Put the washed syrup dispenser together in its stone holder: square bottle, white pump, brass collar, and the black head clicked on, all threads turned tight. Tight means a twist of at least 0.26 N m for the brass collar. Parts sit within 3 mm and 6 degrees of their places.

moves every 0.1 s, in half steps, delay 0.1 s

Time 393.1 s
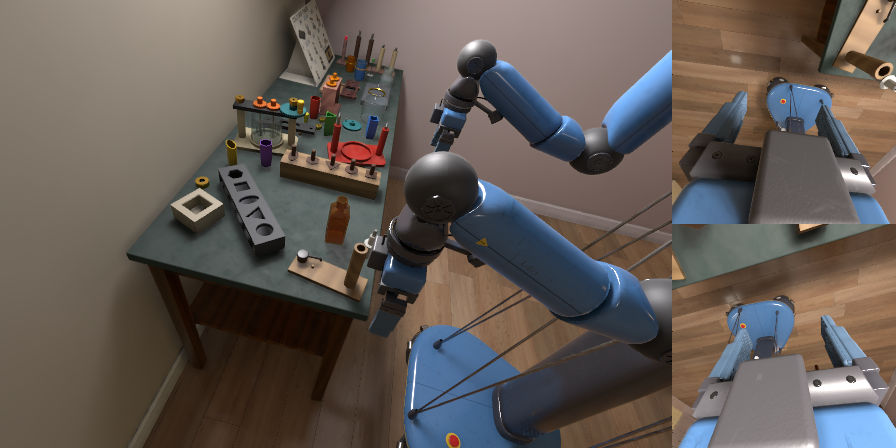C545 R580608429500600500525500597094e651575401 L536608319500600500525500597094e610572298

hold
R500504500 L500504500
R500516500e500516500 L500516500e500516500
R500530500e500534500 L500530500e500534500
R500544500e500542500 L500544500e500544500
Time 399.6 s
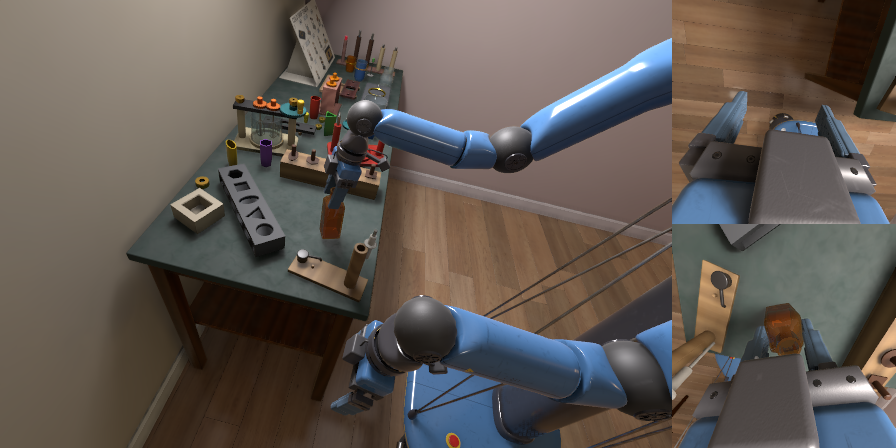C545 R516638412483598495473500596044e605581404 L527645302475597506525500597094e620600292

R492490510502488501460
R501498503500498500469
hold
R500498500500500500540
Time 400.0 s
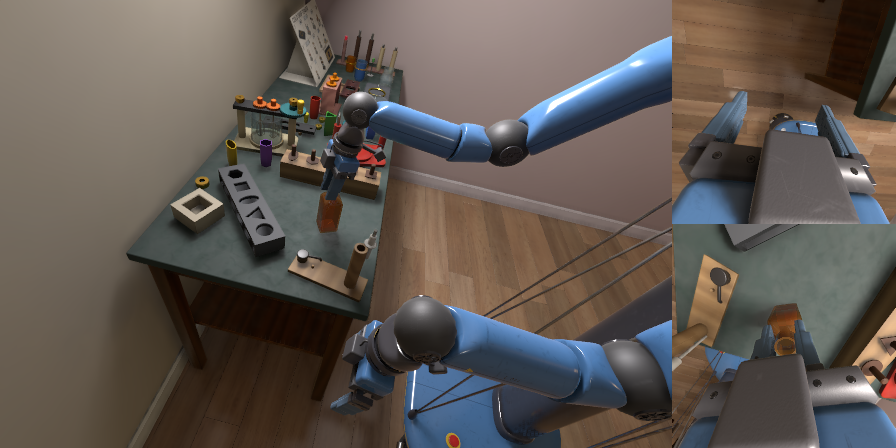C545 R515637413483598494468500595028e604580404 L527645302475597506525500597094e620600293

R500498500500500500540
R500498500500500500540
R500498500500500500540
R500500500500500500535
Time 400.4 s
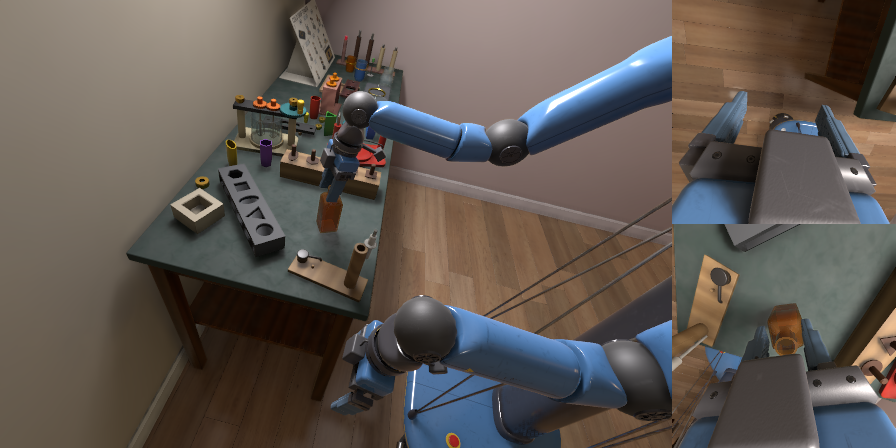C545 R515637413484598494467500595060e604579404 L527645302475597506525500597094e620600293

hold
hold
hold
hold
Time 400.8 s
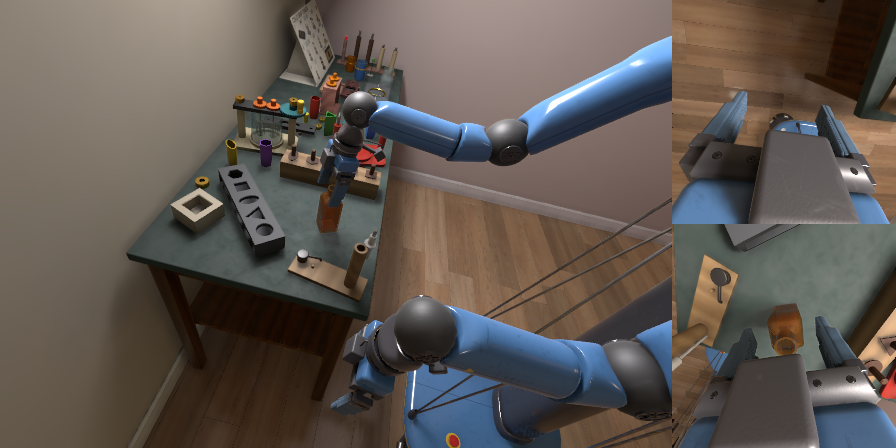C545 R515637413484598494467500595080e604579404 L527645302475597506525500597094e620600292

hold
R504514501
R506530502500502500500
R507546503500504500500
R509554504502506501500
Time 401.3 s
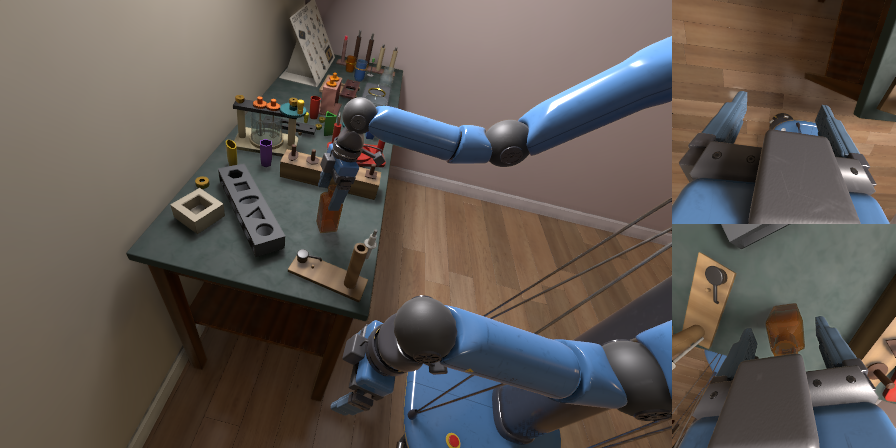C545 R516643413484598494469500595080e604580404 L527645302475597506525500597094e620600292

R509546504
R506532500500502500500
hold
R502504501
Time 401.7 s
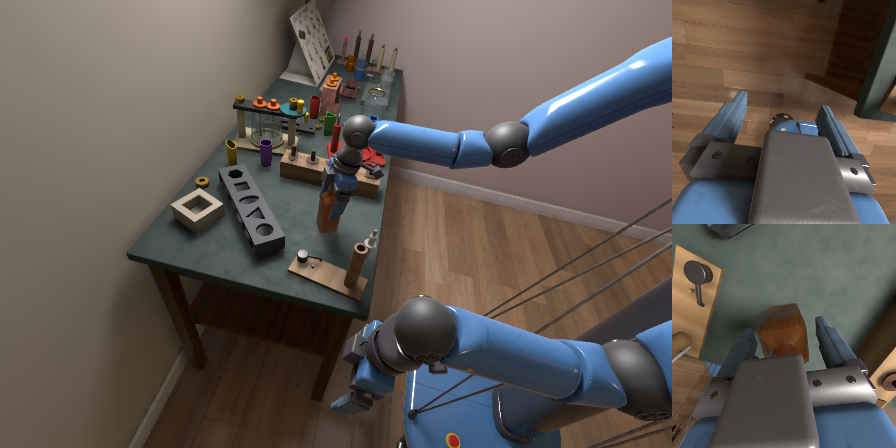C545 R517650413483599495471500596080e605580404 L527645302475597506525500597094e620600293

hold
R500500500500500500460
R500498500500500500460
R500500500500500500460
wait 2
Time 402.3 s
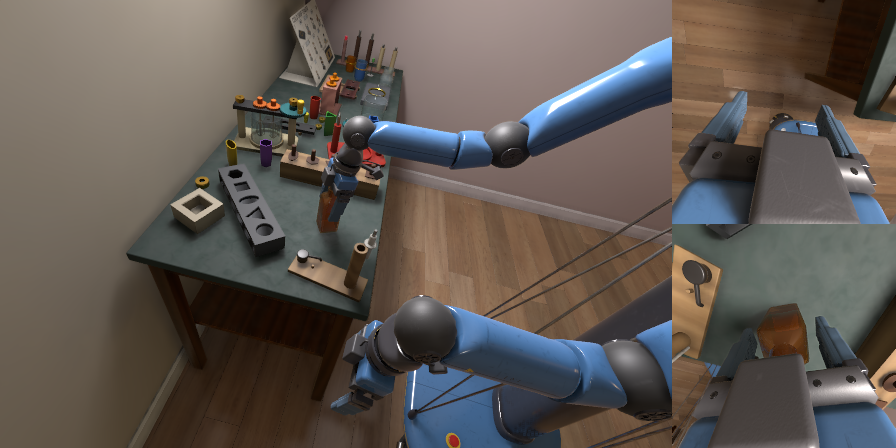C545 R517651414483598495471500596080e605580404 L527645302475597506525500597094e620600293

R500500500500500500460
R500500500500500500460
R501500498500500500490
R501500498500500500490
R500500500500500500490
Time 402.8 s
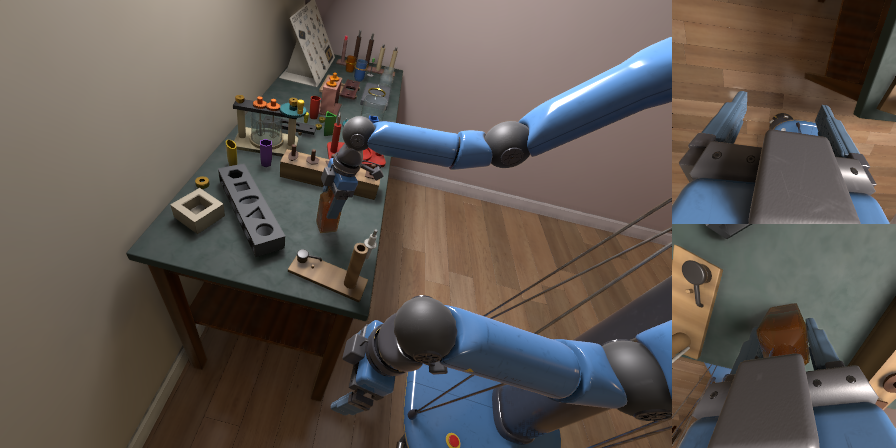C545 R517651413483598495471500596056e605580404 L527645302475597506525500597094e620600293

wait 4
R500488500
R500474500
R494456504500494500500
R489442506500488500500
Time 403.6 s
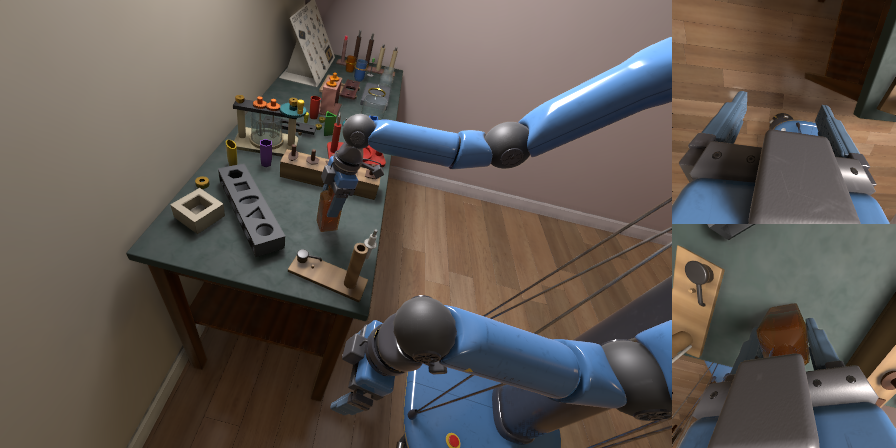C545 R517647414484599495470500595056e605580405 L527645302475597506525500597094e620600293

R481438510500480500500
R478446513500476500500
R481460510500480500500
R487472506499488502500
